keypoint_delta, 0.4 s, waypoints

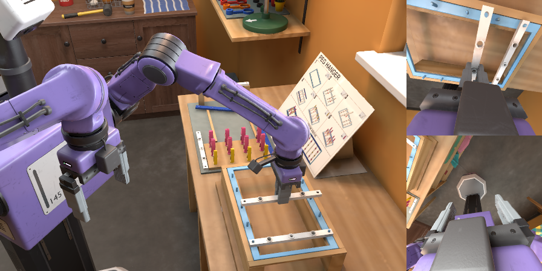R -191 486 476, 0 100 0, -51 0 -86, 94. L 191 740 706, 0 100 0, 14 0 -99, 15. Base. Camera 910, -1 60 80, 100 2 0

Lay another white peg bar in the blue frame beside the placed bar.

R500500500 L506527470500501505502501492
